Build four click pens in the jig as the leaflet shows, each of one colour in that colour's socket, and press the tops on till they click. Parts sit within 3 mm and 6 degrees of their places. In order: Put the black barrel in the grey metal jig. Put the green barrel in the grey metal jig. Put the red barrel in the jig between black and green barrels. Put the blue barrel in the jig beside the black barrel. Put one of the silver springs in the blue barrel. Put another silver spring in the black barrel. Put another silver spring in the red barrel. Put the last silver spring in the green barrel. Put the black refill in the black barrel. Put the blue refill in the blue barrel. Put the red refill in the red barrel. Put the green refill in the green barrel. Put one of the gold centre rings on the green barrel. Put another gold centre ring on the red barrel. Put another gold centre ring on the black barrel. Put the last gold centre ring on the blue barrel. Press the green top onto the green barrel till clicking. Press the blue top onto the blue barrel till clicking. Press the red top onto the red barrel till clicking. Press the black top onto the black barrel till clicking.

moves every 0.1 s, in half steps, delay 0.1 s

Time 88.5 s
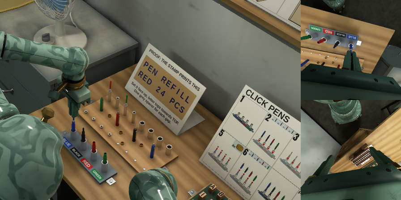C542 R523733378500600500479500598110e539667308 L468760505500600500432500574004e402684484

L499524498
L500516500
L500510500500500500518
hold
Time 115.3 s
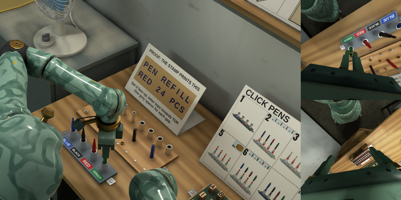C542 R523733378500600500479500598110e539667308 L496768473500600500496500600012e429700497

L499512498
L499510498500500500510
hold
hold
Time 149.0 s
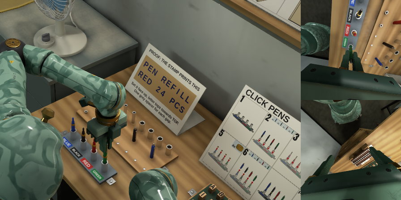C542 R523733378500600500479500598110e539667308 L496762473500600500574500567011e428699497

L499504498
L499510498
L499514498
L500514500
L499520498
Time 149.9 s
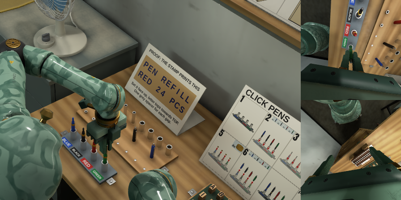C542 R523733377500600500479500598110e539667308 L496763473501600501574499568011e428699497

L500514500
L497504499
L500498500
L499492498
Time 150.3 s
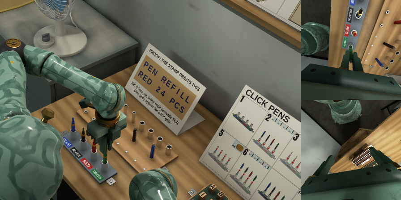C542 R523733378500600500479500598110e539667308 L496763473500600500574500568011e428699497

L499492498
hold
hold
hold
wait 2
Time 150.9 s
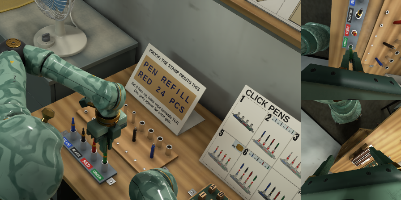C542 R523733378500600500479500598110e539667308 L496763473500600500574500568011e428699497

hold
L500502500
L500504500500500500517
L499504498
hold
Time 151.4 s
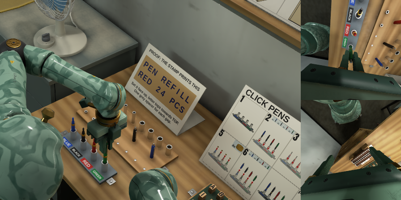C542 R523733378500600500479500598110e539667308 L496763473500600500574500568027e428699497

hold
hold
hold
L498482501
L498462501
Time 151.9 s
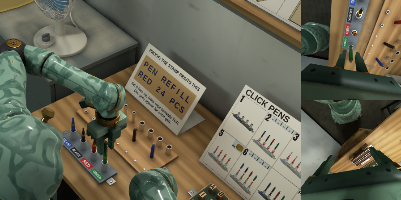C542 R523733378500600500479500598110e539667308 L496763473500600500574500567028e428699497

L500444500e496502501
L506440501
L536456517
L568480531
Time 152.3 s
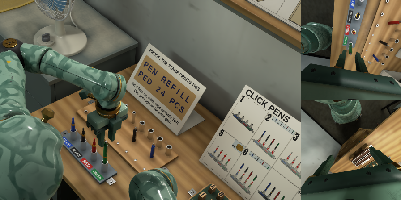C542 R523733377500600500479500598110e539667308 L496753473501600500574500568028e427699497

L585502539
L588514539
L585522539
L582530538
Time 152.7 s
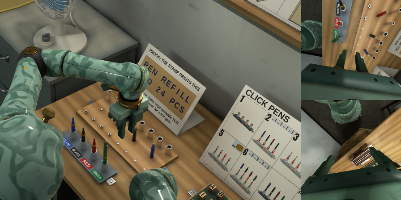C542 R523733378500600500479500598110e539667308 L512752481500600499574501568028e443707499

L578540536
L573548532
L553552524
L530550516
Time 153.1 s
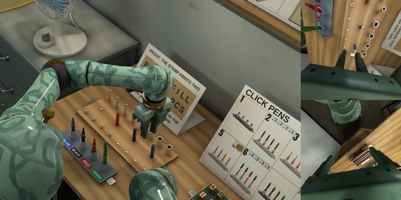C542 R523733378500600500479500598110e539667308 L529760489499600499574501568028e458715497

L512538507
L503526501
L500512500
L500504500
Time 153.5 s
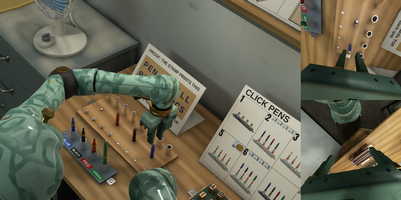C542 R523733378500600500479500598110e539667308 L534768491500600499574500568028e461719495

hold
hold
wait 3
L498502497
L495506493
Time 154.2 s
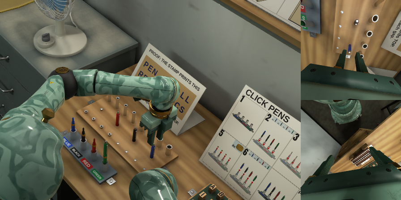C542 R523733378500600500479500598110e539667308 L534769491500600500574500568028e461720495

L497522495
L499536498
L499546498
L499546498
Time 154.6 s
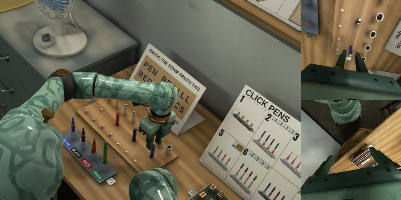C542 R523733378500600500479500598110e539667308 L533775490500600500574500568028e461721495

L499536498
L500522500
L500508500
hold
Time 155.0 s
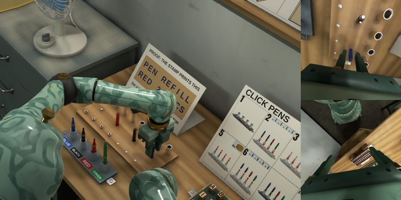C542 R523733378500600500479500598110e539667308 L533782490500600500574500568028e461724494

hold
L497500499500500500472
hold
L500498500
hold
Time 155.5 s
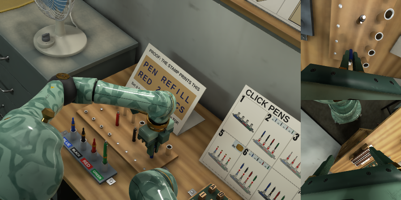C542 R523733378500600500479500598110e539667308 L533782490500600500574500568011e461724494

hold
hold
L499484498
L497466499
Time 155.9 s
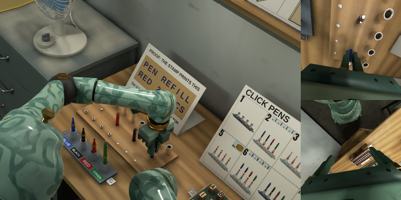C542 R523733378500600500479500598110e539667308 L533781490500600500574500568011e461724494

L483446504
L464436508
L437436514
L416440519
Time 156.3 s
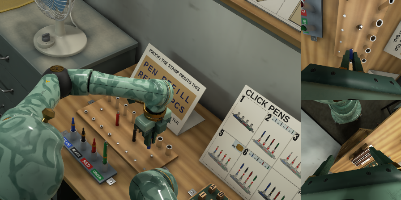C542 R523733378500600500479500598110e539667308 L528770491501600500574499568011e457719496

L403448521
L397456522
L394462522
L395468521
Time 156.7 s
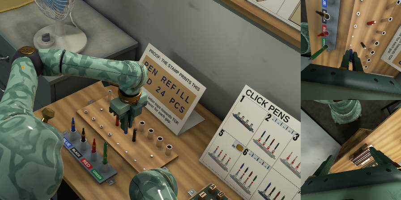C542 R523733378500600500479500598110e539667308 L508759496501600500574499567011e437706499

L392472523e402426470
L392474523e408436461
L394480522e411446455
L397486522498500501500e417454450
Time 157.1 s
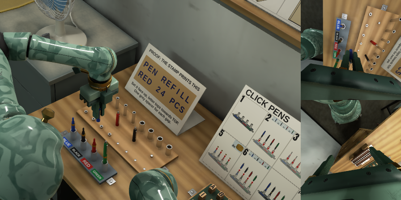C542 R523733378500600500479500598110e539667308 L485754501501600500574499567011e416690492

L412496519e433470456
L431504513e453486467
L464512508
L489516502
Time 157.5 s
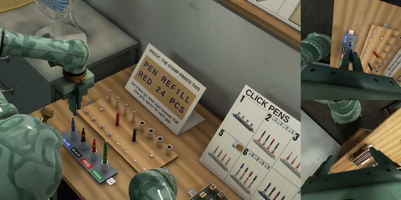C542 R523733378500600500479500598110e539667308 L468753504501600500574500567011e401683483

L500512500
L500504500
hold
hold
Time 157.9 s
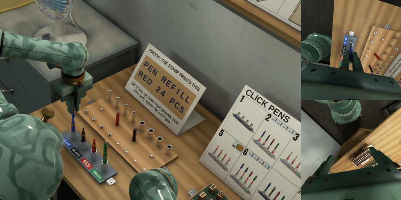C542 R523733378500600500479500598110e539667308 L468756505500600500574500567011e401684483

hold
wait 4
L497514499
L497526499
L497524499
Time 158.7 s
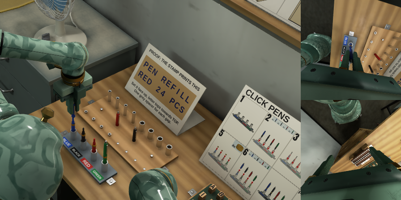C542 R523733378500600500479500598110e539667308 L468757505500600500574500567011e401684483

L499516498
L499510498
L500506500
L500506500
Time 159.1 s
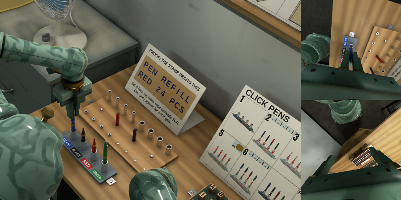C542 R523733378500600500479500598110e539667308 L467761504500600500574500567011e401685484

L500504500
L499502498
hold
hold
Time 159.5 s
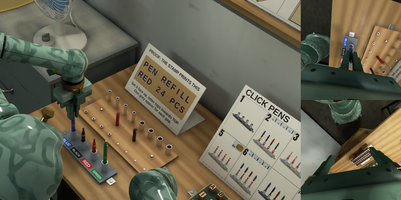C542 R523733378500600500479500598110e539667308 L467762504500600500574500567011e401685484

hold
L500504500
L500510500
L500514500
L500514500
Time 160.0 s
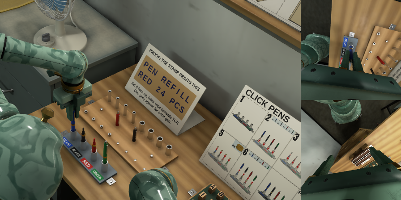C542 R523733378500600500479500598110e539667308 L468763505500600500574500567011e402685484

L500518500
L498524501
hold
hold
hold
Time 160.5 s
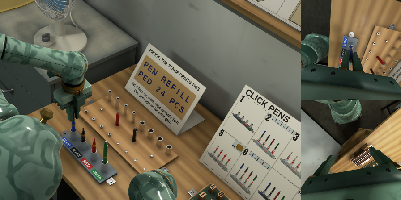C542 R523733377500600500479500598110e539667308 L468764504501600501574499567011e402685484

L498512501
L498502501
L500496500
L499492498e496504498
L499490498
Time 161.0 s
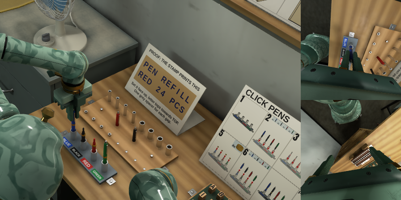C542 R523733378500600500479500598110e539667308 L468763505500600500574500567011e402685484

hold
hold
hold
hold
hold
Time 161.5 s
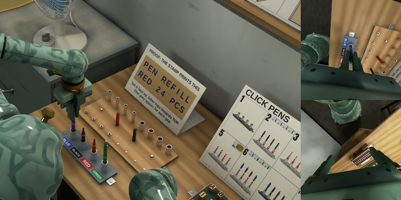C542 R523733378500600500479500598110e539667308 L468762504500600500574500567011e401686484

hold
L500502500
L500506500500500500517
hold
hold
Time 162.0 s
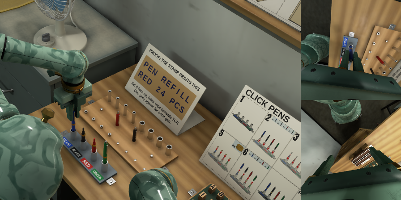C542 R523733378500600500479500598110e539667308 L468763505500600500574500567027e402686484

hold
hold
hold
L499482498
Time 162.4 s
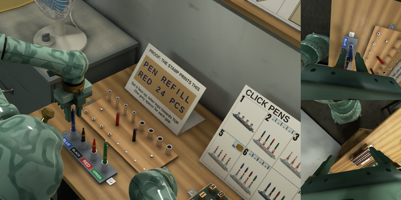C542 R523733378500600500479500598110e539667308 L468763505500600500574500567028e402686484

L499462498
L500446500
L505440504
L532456519e523502516
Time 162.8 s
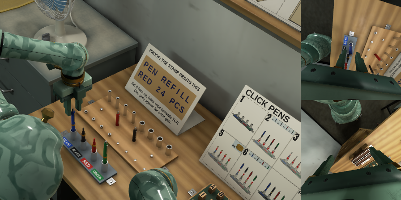C542 R523733378500600500479500598110e539667308 L468755505500600500574500567028e401683483

L563480535e554522540
L580502542e573534550
L582514545e579546548
L580524542
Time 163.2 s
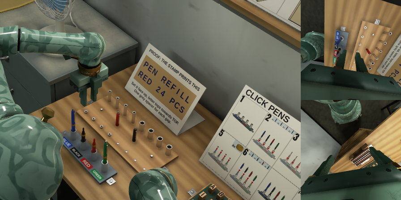C542 R523733378500600500479500598110e539667308 L481751512500600499574501567028e410686489

L579530541
L576540540
L568548538
L548550528
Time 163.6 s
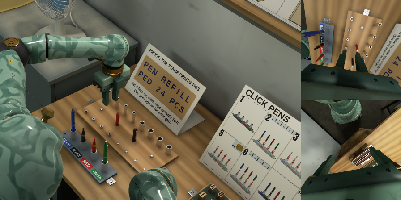C542 R523733378500600500479500598110e539667308 L498758521500600499574501567028e427698497

L529548514
L512538507
L504526502
hold
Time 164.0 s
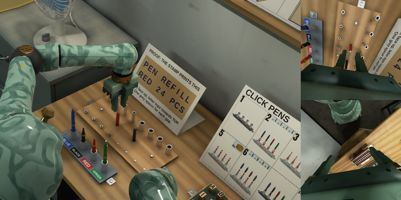C542 R523733378500600500479500598110e539667308 L503768524500600499574501568028e436705498

hold
hold
hold
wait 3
L499520498
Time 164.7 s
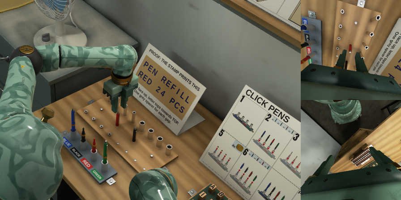C542 R523733378500600500479500598110e539667308 L503768524500600500574500567028e436705498

L498540497
L498552497
L499550498
L500536500
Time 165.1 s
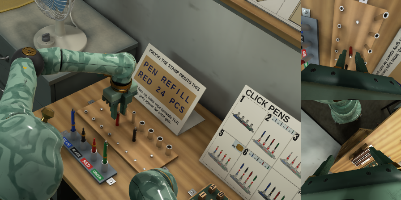C542 R523733378500600500479500598110e539667308 L503777524500600500574500567028e436707498

L499522498
L499510498
hold
hold
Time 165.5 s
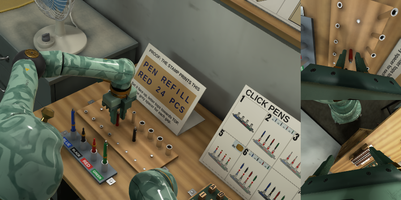C542 R523733378500600500479500598110e539667308 L503782524500600500574500567028e437708498

L500498500500500500472
hold
hold
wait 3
L500484500
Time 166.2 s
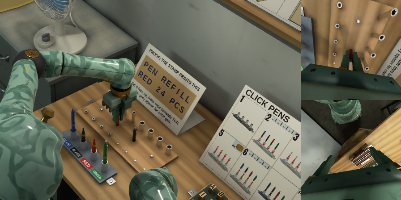C542 R523733378500600500479500598110e539667308 L503782524500600500574500567011e437708498

L499466498
L496448491
L491438480
L483434461
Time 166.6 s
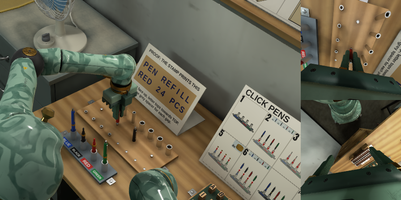C542 R523733378500600500479500598110e539667308 L503775523500600500574500567011e436706498

L476436444
L470442431
L468450425
L466458422
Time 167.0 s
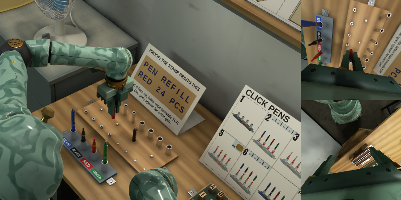C542 R523733378500600500479500598110e539667308 L498762512501600501574499567011e428698497

L466464419e461472486
L464470416
L466478419
L471490430
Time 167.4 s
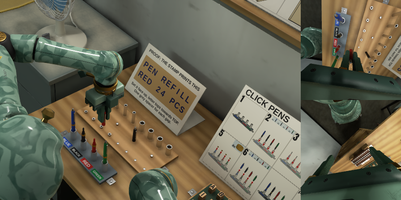C542 R523733378500600500479500598110e539667308 L491754495500600500574499567011e419691494

L478504447
L487514470
L496518491
L499512498
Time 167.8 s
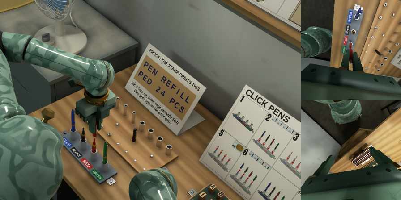C542 R523733377500600500479500598110e539667308 L487754483500600500574500567011e415688492

hold
hold
hold
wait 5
L500514500
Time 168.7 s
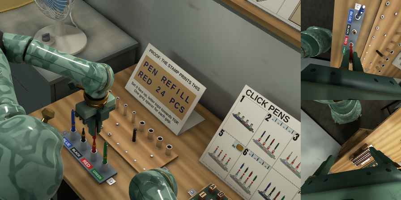C542 R523733378500600500479500598110e539667308 L486756483500600499574500567011e416688492

L499526503
L499524503
L500516500
L499510498
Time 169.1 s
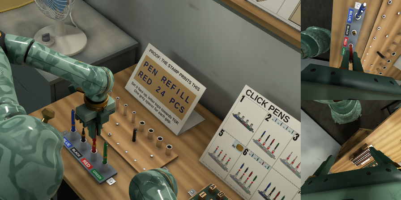C542 R523733378500600500479500598110e539667308 L487760484500600499574501567011e416689492

L499508498
L499506498
L500504500
hold
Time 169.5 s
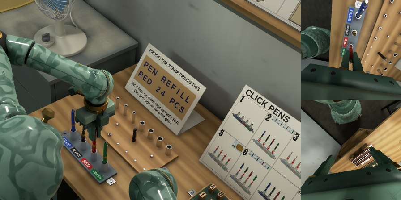C542 R523733378500600500479500598110e539667308 L487762484500600499574500567011e417689493

hold
hold
L499504498
L499510498
L499514498
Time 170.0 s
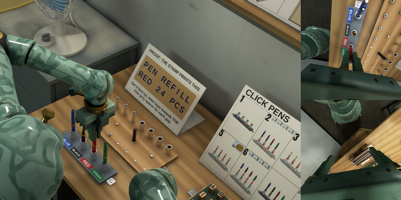C542 R523733378500600500479500598110e539667308 L487763484500600500574500567011e417689493

L499516498
L497520499
L498524501
hold
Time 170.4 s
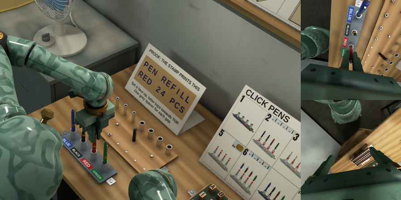C542 R523733377500600500479500598110e539667308 L487764483500600500574500567011e417690493

hold
L498514501
L498504501
L498498501
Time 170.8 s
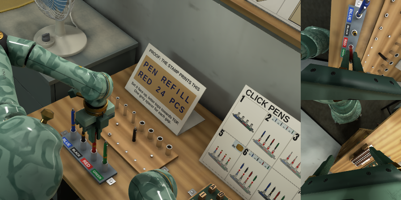C542 R523733377500600500479500598110e539667308 L487764484500600500574500567011e417690493

L500494500e498506501
L499492498
hold
hold
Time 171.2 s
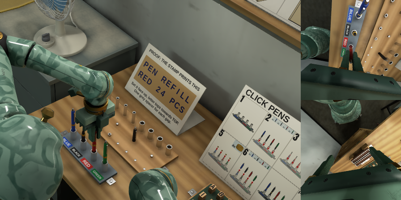C542 R523733378500600500479500598110e539667308 L486763484500600500574500567011e417690493

hold
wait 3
L500502500
L500506500500498500517
hold
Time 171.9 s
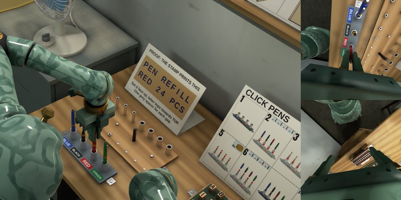C542 R523733378500600500479500598110e539667308 L487763484500600499574500567011e417690493

hold
hold
hold
hold
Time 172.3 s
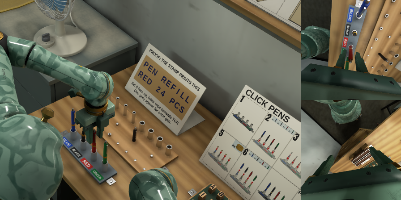C542 R523733378500600500479500598110e539667308 L487763484500600499573500568028e417690493

L499482498
L499462498
L500446500
L505440504
